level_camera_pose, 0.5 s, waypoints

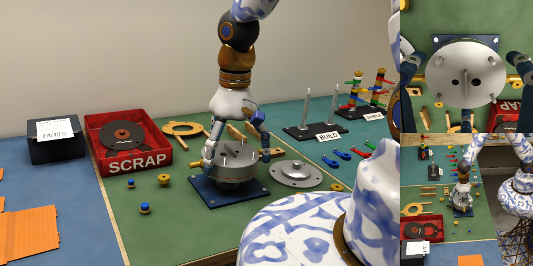R 71 348 652, 0 100 0, -99 0 11, 132, tips 0 -75 147, 64 37 147, -64 36 147. Base. Camera 429, 1 42 91, 100 -3 0
R518587413500600500401500511132t500500500i500500500m500500500 B500500500

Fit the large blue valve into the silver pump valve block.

R518578413500600500401500511132t500501500i500499500m500501499
